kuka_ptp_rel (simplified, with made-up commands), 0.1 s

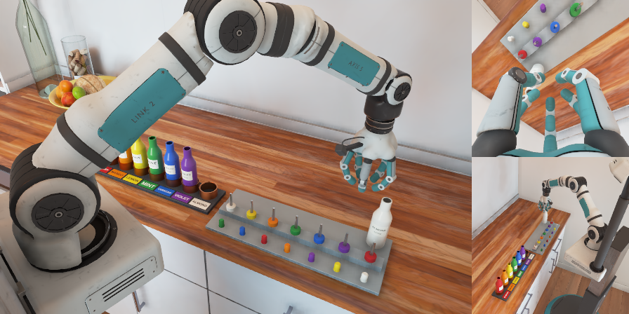R joints 18 47 73 0 60 -37, 686 -198 201, -1 1 -100, 95 32 0, 39, tips 0 -28 146, 26 -8 146, 16 22 147, -16 22 146, -26 -8 146. Torso joints 861. Base. Camera -40 -514 774, 56 60 -57, 73 -69 -1

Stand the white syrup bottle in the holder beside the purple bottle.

PTP_REL {A1 1.01, A2 2.28, A3 -3.33, A4 0.00, A5 1.04, A6 -1.01}
GRIP(39.0)
